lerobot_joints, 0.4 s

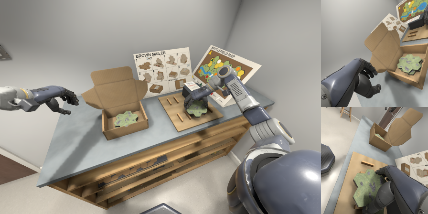R joints 61 72 -61 60 94 -95 -72, 515 -392 908, -1 -2 -100, 36 93 -3, 96, tips 15 -11 122, 21 103 125, 4 103 126, -12 105 122, -27 97 106. L joints 51 73 -51 96 73 -77 -1, 563 201 1054, 22 -14 -97, -81 53 -26, 28, tips 15 -25 124, 21 -69 125, 4 -68 125, -12 -69 121, -27 -71 109. Torso joints 512. Base. Head -19 43. Camera 112 -28 1379, 69 -24 -68, -33 -94 0
{"right_j1.pos": 61.3, "right_j2.pos": 72.4, "right_j3.pos": -60.7, "right_j4.pos": 60.3, "right_j5.pos": 94.3, "right_j6.pos": -95.5, "right_j7.pos": -72.1, "right_grip.pos": 100, "right_thumb_x.pos": 15.3, "right_thumb_y.pos": -11.0, "right_thumb_z.pos": 122.4, "right_index_x.pos": 20.5, "right_index_y.pos": 102.9, "right_index_z.pos": 125.1, "right_middle_x.pos": 4.3, "right_middle_y.pos": 102.8, "right_middle_z.pos": 125.6, "right_ring_x.pos": -12.2, "right_ring_y.pos": 104.6, "right_ring_z.pos": 121.6, "right_little_x.pos": -27.1, "right_little_y.pos": 96.9, "right_little_z.pos": 106.1, "left_j1.pos": 51.2, "left_j2.pos": 72.9, "left_j3.pos": -50.9, "left_j4.pos": 95.6, "left_j5.pos": 73.0, "left_j6.pos": -76.7, "left_j7.pos": -1.0, "left_grip.pos": 29, "left_thumb_x.pos": 14.9, "left_thumb_y.pos": -25.3, "left_thumb_z.pos": 124.2, "left_index_x.pos": 21.1, "left_index_y.pos": -68.6, "left_index_z.pos": 125.4, "left_middle_x.pos": 4.4, "left_middle_y.pos": -67.8, "left_middle_z.pos": 124.8, "left_ring_x.pos": -12.5, "left_ring_y.pos": -68.6, "left_ring_z.pos": 121.5, "left_little_x.pos": -27.4, "left_little_y.pos": -70.9, "left_little_z.pos": 109.2, "t1.pos": 512.2, "forward.pos": 0.0, "left.pos": 0.0, "turn_left.pos": 0.0, "pan.pos": -19.5, "tilt.pos": 42.7}

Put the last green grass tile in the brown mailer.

{"right_j1.pos": 59.5, "right_j2.pos": 75.7, "right_j3.pos": -60.2, "right_j4.pos": 64.3, "right_j5.pos": 96.7, "right_j6.pos": -95.7, "right_j7.pos": -64.9, "right_grip.pos": 86, "right_thumb_x.pos": 13.8, "right_thumb_y.pos": -5.5, "right_thumb_z.pos": 123.2, "right_index_x.pos": 20.6, "right_index_y.pos": 99.4, "right_index_z.pos": 126.1, "right_middle_x.pos": 3.6, "right_middle_y.pos": 98.4, "right_middle_z.pos": 126.1, "right_ring_x.pos": -11.7, "right_ring_y.pos": 100.1, "right_ring_z.pos": 122.6, "right_little_x.pos": -27.3, "right_little_y.pos": 98.7, "right_little_z.pos": 105.8, "left_j1.pos": 51.2, "left_j2.pos": 72.9, "left_j3.pos": -50.9, "left_j4.pos": 95.6, "left_j5.pos": 73.0, "left_j6.pos": -76.7, "left_j7.pos": -1.0, "left_grip.pos": 29, "left_thumb_x.pos": 15.1, "left_thumb_y.pos": -25.6, "left_thumb_z.pos": 124.2, "left_index_x.pos": 21.1, "left_index_y.pos": -67.8, "left_index_z.pos": 125.1, "left_middle_x.pos": 4.4, "left_middle_y.pos": -68.0, "left_middle_z.pos": 124.9, "left_ring_x.pos": -12.5, "left_ring_y.pos": -68.6, "left_ring_z.pos": 121.5, "left_little_x.pos": -27.3, "left_little_y.pos": -70.7, "left_little_z.pos": 109.1, "t1.pos": 512.3, "forward.pos": -0.1, "left.pos": 0.2, "turn_left.pos": 0.0, "pan.pos": -19.4, "tilt.pos": 42.7}
